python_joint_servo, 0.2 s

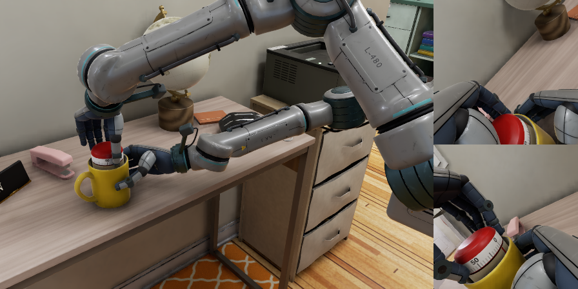R joints 74 -17 84 49 -10 24 -18, 600 378 58, 9 96 -26, 100 -10 0, 72, tips 15 7 123, 21 96 121, 4 93 123, -12 93 120, -27 91 103. L joints 136 -7 -43 88 -120 66 75, 603 372 116, 0 0 -100, -95 31 0, 55, tips 15 -9 122, 21 -77 123, 4 -80 123, -12 -75 120, -28 -81 107. Torso joints 646. Camera 6 740 498, 57 -67 -47, -75 -66 4
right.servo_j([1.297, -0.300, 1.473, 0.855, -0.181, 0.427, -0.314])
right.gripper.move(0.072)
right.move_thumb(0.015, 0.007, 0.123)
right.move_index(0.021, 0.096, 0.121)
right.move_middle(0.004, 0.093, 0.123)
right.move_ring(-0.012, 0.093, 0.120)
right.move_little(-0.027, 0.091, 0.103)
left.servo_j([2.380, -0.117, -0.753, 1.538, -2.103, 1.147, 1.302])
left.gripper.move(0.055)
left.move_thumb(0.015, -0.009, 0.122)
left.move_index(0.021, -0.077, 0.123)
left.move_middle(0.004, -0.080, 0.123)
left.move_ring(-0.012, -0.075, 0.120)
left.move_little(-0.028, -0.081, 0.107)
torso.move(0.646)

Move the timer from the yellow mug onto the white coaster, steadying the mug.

right.servo_j([1.297, -0.301, 1.471, 0.854, -0.177, 0.425, -0.315])
right.gripper.move(0.057)
right.move_thumb(0.019, 0.053, 0.109)
right.move_index(0.020, 0.069, 0.123)
right.move_middle(0.004, 0.080, 0.122)
right.move_ring(-0.012, 0.088, 0.121)
right.move_little(-0.028, 0.092, 0.103)
left.servo_j([2.381, -0.117, -0.754, 1.538, -2.105, 1.149, 1.303])
left.gripper.move(0.038)
left.move_thumb(0.019, -0.055, 0.108)
left.move_index(0.020, -0.050, 0.117)
left.move_middle(0.004, -0.064, 0.119)
left.move_ring(-0.012, -0.070, 0.119)
left.move_little(-0.028, -0.076, 0.108)
